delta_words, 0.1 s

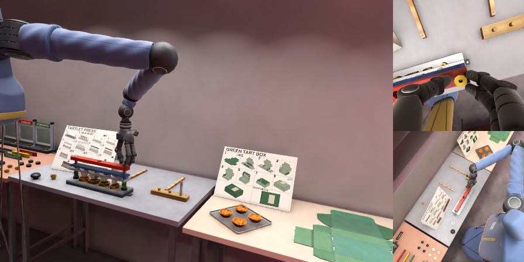R -348 438 1446, 0 100 -1, 75 0 -66, 29, tips 0 -27 176, 15 25 178, -15 25 178. Base. Camera 1419, 1 17 99, 100 -7 0

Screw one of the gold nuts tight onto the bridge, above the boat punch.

R near 2 ccw 23 open 1t500500500i500500500m500500500 B500500500
